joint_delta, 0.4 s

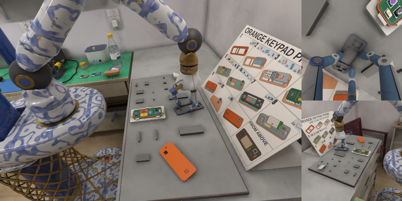R joints 1 43 -9 91 9 47 -108, 569 -66 32, 0 0 -100, -7 100 0, 48, tips 0 -33 146, 28 17 146, -26 16 146. Torso joints 456. Base. Camera 373 -513 453, 8 77 -63, 97 -21 -12

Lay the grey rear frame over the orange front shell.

R500494500499499507501497t500501500i499499500m501498499 B500500500
